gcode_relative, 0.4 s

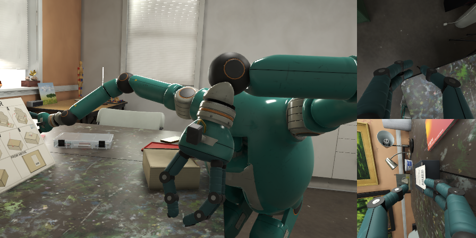R 490 -884 862, 52 -81 -26, -20 17 -96, 32, tips 0 -25 146, 12 24 147, -12 23 147. L 635 269 931, 37 -1 -93, 29 -95 13, 14, tips 0 16 145, 12 -15 146, -12 -15 147. Base. Camera 965 569 1144, -71 -69 -15, -71 71 6

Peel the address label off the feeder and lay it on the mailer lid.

T1 G91 G1 X22.4 Y-34.5 Z-26.9 A0.0 B0.0 C-0.5 S31.5
T2 G91 G1 X0.0 Y0.0 Z0.0 A0.0 B0.0 C0.0 S14.4
